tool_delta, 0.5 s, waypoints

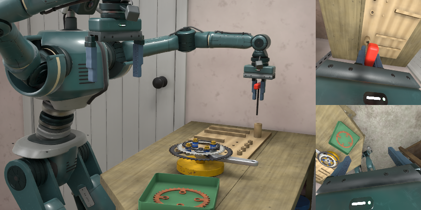R -91 133 996, 0 100 1, -74 0 -67, 110. L 390 312 1728, 0 100 0, -89 0 46, 18. Base. Camera 1339, 0 20 98, 100 -1 0

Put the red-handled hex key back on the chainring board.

R500500500 L481499520500499499482 B500500500
